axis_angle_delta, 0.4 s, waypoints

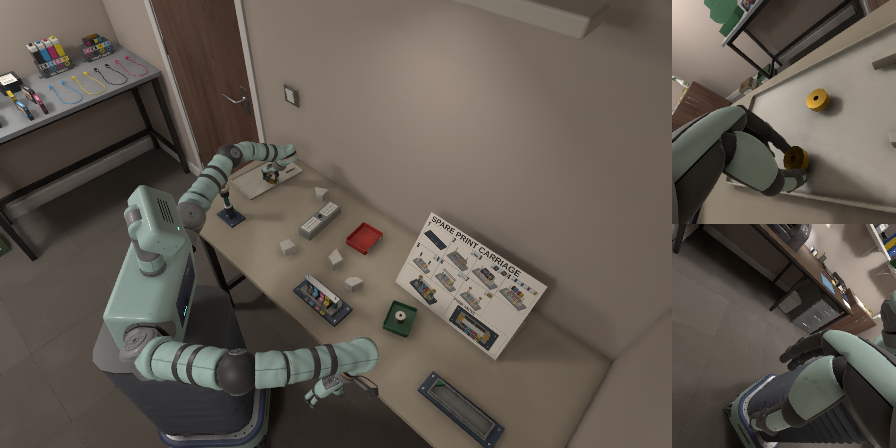R 522 -308 181, 0 0 -100, -96 -30 0, 63, tips 13 2 105, 18 77 106, 3 77 105. L 278 724 19, 0 0 -100, 98 -22 0, 12, tips 13 -21 104, 13 -55 105, 5 -37 61. Base. Camera 551 -714 1314, 1 67 -74, 100 -2 -1

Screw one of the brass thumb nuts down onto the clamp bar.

right position: 0.0 -0.1 0.0; rotation: -0.69 0.22 -0.69 0.3; gripper: 6.4; thumb: 0.0 -0.1 0.0; index: 0.0 0.0 0.0; middle: 0.0 0.0 0.0
left position: 0.1 -0.2 2.9; rotation: -0.01 0.01 1.00 6.1; gripper: 0.0; thumb: 0.1 -1.2 -0.3; index: 0.2 1.1 -0.3; middle: 0.0 0.0 -0.4
base: 0.0 0.0 0.0
